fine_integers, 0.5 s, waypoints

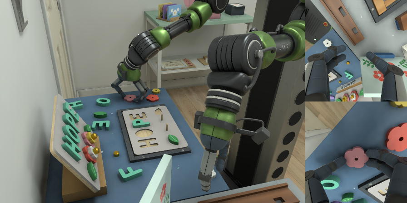R 421 -190 760, 0 0 -100, -70 72 0, 39, tips 0 -29 128, 12 28 131, -12 27 130. L 445 360 881, 0 0 -100, 76 65 0, 45, tips 0 32 145, 12 -31 146, -12 -31 146. Base. Camera 709 667 1268, -35 -79 -50, -91 41 0
42112,-19034,76036,11837,-29083,11,3901,0,-2859,12836,1152,2796,13050,-1151,2710,13038,44508,35964,88070,13203,28472,-31,4542,0,3175,14508,1152,-3100,14649,-1152,-3055,14624,0,0,0

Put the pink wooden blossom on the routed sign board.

40437,-11096,79975,11832,-29077,-16,2414,0,-2492,12776,1151,2475,12984,-1151,2410,12939,44484,35972,88070,13203,28472,-35,4598,0,3185,14505,1151,-3074,14648,-1152,-3090,14630,8,-12,-2
